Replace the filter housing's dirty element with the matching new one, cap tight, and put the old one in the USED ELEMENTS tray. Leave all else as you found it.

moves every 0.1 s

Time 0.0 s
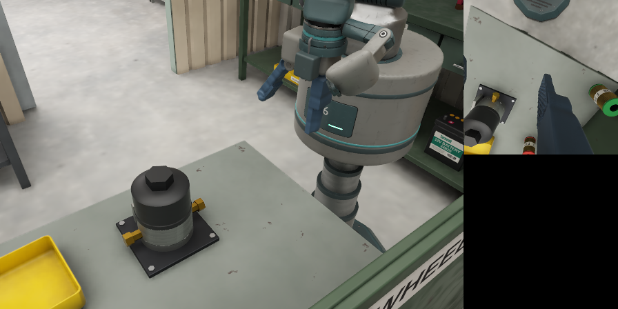C539 R532597388499600499571500430090e565466448

R500499501
B501497501
B503491505
B505481511
B508472517
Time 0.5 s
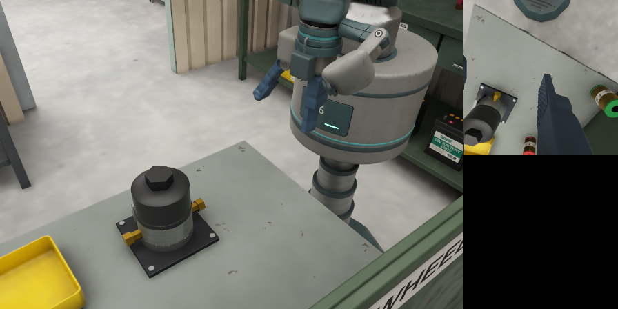C539 R530597389499600500572500431090e562466449

B511463522
B514455526
B516447530
B518442534
B519438537
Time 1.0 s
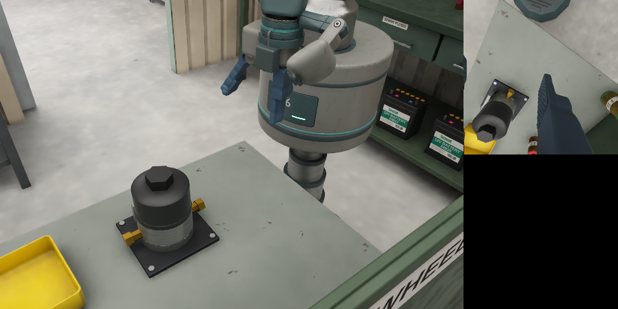C539 R516597395499600499579500439090e543466458

B520434539
B521432540
B521432540
B521433539
B520435538
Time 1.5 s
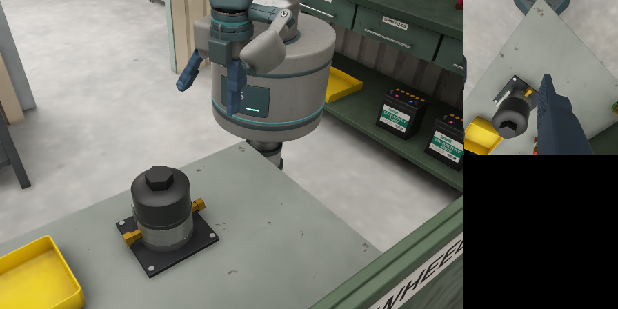C539 R497597401500600499587500451090e515466467

B519439536
B517444533
B515450529
B513457525
B510465520
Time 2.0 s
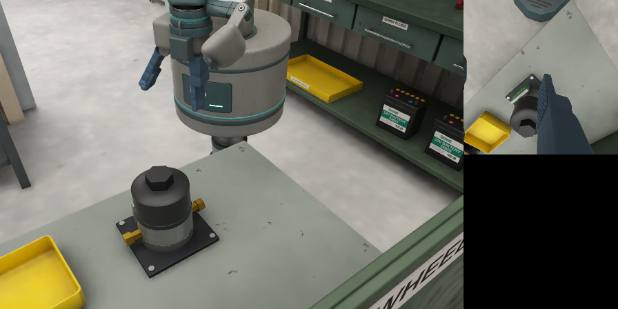C539 R483597404500600499592500460090e492466472

B508474515
B505484509
R502499501
hold
hold
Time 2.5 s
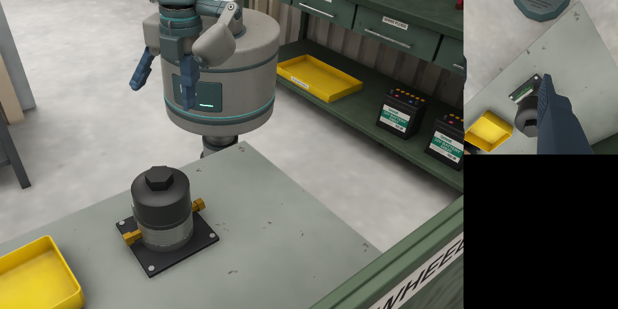C539 R479597405500600499593500463090e485466473

hold
hold
R497499494500511500500
R494499486500523500495
R491499479500533500500
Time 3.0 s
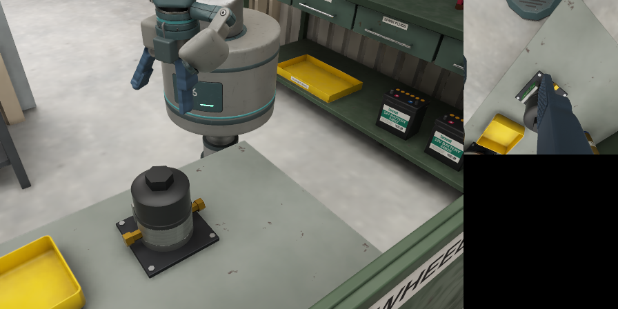C539 R477597401500600500583500444090e485467471

R490499476500538500493
R490499475500540500500
R490499475500540501497
R490499475500541501500
R490499475499541501497
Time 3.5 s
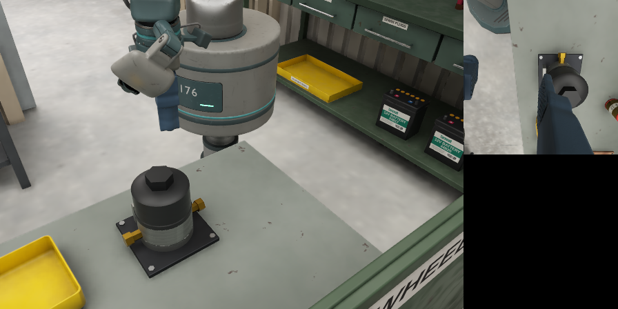C539 R472597387500600500524500403077e482473461

R490499475499540500500
R490499475500540500497
R490499475500541500500
R490498475500541501500
R490498475499540501500
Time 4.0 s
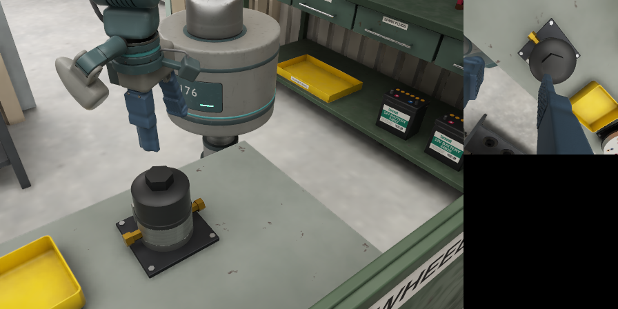C539 R467597373500600501452501412074e480479452

R491499476499538501496
R492499479499533500500
R493499485500526500500
R496499492500515500500
hold
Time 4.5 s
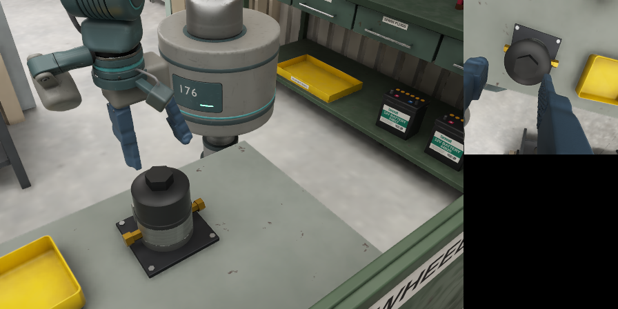C539 R464597365501600500419501442070e477485446

hold
hold
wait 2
R499498502
hold
hold
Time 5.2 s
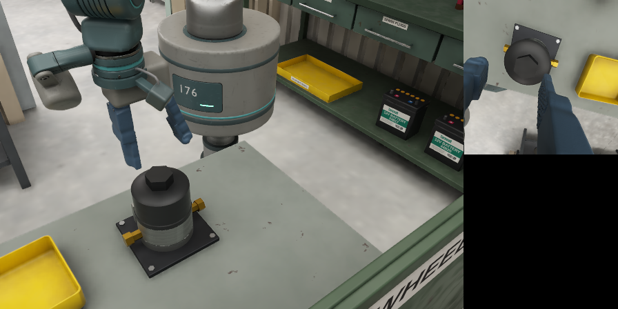C539 R464597365500600500418500442070e477485446

R500498502
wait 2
R502509502500500500492
R503518502500500500484
R504523502
R503519502499500500496
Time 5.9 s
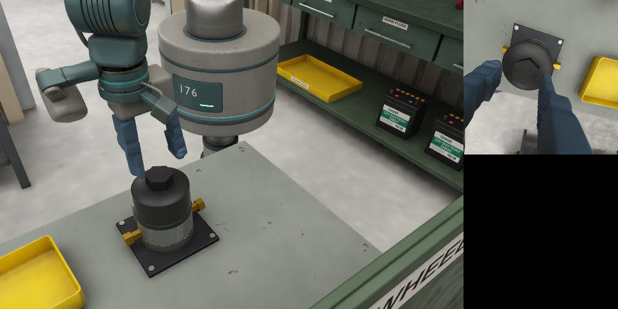C539 R465603365500600500418500442054e478487444

R503515503
R502511502500500500496
R502509502
R501508502
R501505503
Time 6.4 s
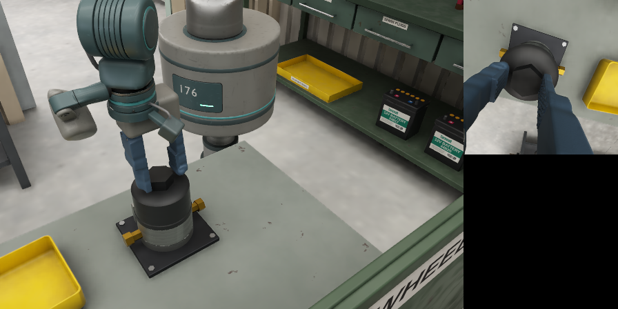C539 R466610365500600500418500442046e478489441

R500501502
hold
hold
R500500501
R500501501
R500501501
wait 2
R500501501500500500460
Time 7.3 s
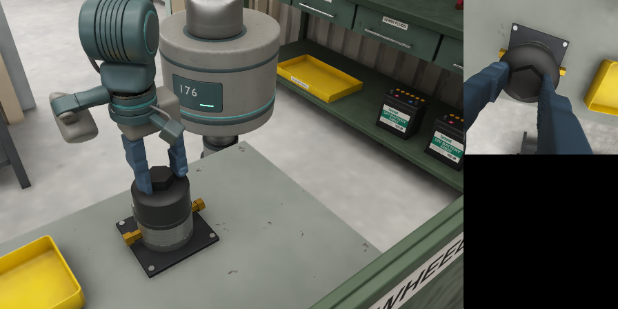C539 R466611366500600500418500442046e478489441

R500501501500500500460
R500501501500500500460
hold
R500501501500500500490
R500501501500500500490
R500501501500500500490
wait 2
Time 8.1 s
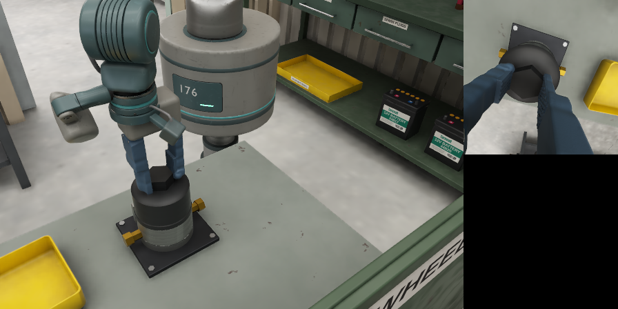C539 R466611366500600500418500442038e478489441

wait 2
R500500501500497500500
R501499500500492500500
R501498499500486500500
R502498499500482500500
R503498498500477500500
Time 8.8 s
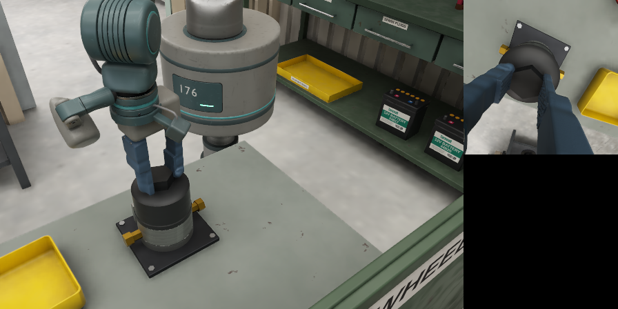C539 R467611365500600500429500430038e478490441

R504498498500473500500
R504498498500468500500
R505498499500464499500
R506498499500460499500
R507498500500456499500
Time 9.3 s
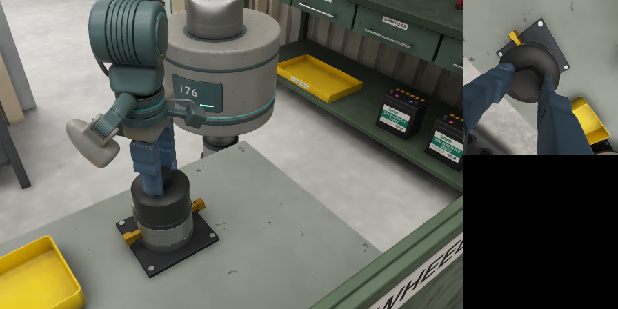C539 R469611364499600500473500404038e479490440

R508498502500452499500
R508498503500449499500
R508498505500448499500
R507498506500448498500
R506498508501448498500
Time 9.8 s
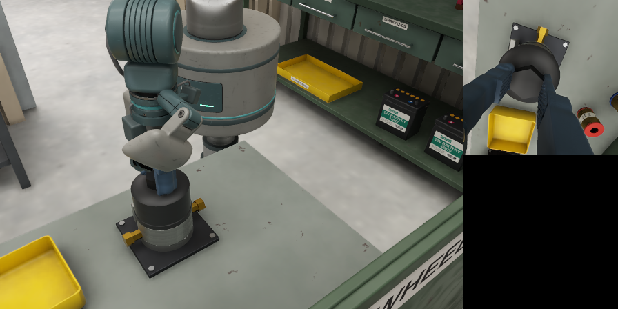C539 R473611365499600499566500425038e482489441

R505498509501447498500
R503498510501447498500
R502498510501448498500
R500498510501448498500
R498498510502448499500
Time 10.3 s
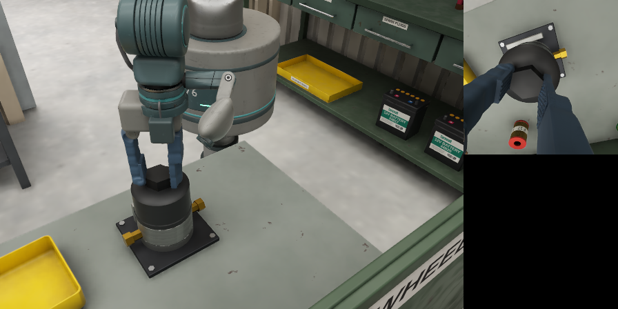C539 R475611368499600498600501501038e483486443

R496498510502448499500
R495498509502447499500
R493498508502447499500
R492498507502448499500
R492498505502448500500
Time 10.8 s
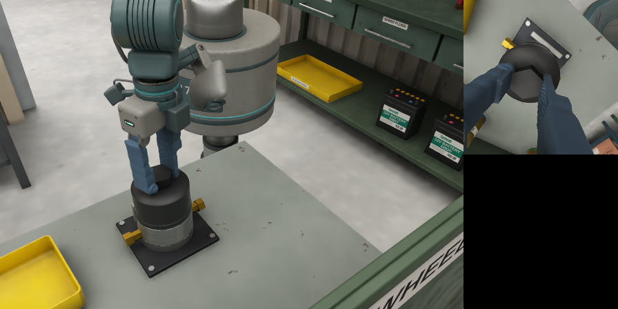C539 R472611372500600498548502587038e481484446

R491498504502448500500
R491498502502447500500
R491498500502447500500
R491497498502447500500
R492497497501449500500
